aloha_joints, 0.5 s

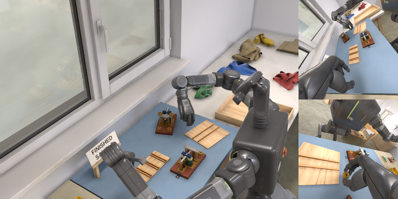R joints 98 44 -84 92 128 -95 -84, 425 -167 94, 0 -1 -100, -71 70 -1, 16, tips 15 29 125, 25 62 126, 5 59 125, -11 43 56, -22 42 51. L joints 79 65 -36 85 111 -105 -48, 449 379 192, 0 -1 -100, -26 97 -1, 17, tips 15 -24 124, 15 -69 126, 7 -43 74, -10 -40 66, -21 -40 59. Torso joints 217. Base. Camera -118 1156 1167, 43 -72 -54, -87 -49 -4
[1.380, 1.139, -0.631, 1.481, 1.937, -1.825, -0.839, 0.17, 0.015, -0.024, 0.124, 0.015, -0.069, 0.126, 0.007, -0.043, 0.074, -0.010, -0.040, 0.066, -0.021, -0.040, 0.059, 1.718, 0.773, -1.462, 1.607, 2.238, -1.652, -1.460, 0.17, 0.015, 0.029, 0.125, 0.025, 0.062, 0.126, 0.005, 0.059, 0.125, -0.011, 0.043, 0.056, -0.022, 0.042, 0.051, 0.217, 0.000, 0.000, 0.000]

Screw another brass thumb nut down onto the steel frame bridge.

[1.375, 1.140, -0.631, 1.483, 1.938, -1.821, -0.841, 0.18, 0.015, -0.024, 0.124, 0.015, -0.068, 0.126, 0.006, -0.043, 0.073, -0.010, -0.040, 0.065, -0.021, -0.040, 0.059, 1.748, 0.494, -1.447, 1.589, 2.281, -1.729, -1.522, 0.01, 0.017, 0.045, 0.120, 0.023, 0.052, 0.123, 0.005, 0.053, 0.123, -0.011, 0.043, 0.056, -0.022, 0.042, 0.051, 0.218, 0.000, 0.000, 0.000]
